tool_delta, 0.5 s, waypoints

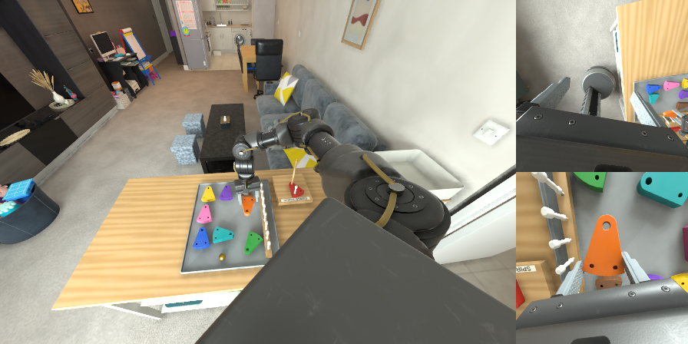R -43 673 483, 4 99 -16, -97 -1 -25, 67. L -494 328 -10, 0 100 0, 32 0 95, 110. Base. Head -45 45. Camera 757, 0 71 71, 100 0 0

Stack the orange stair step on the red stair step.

R508414405489501569484 L499500500500500500500 B500500500
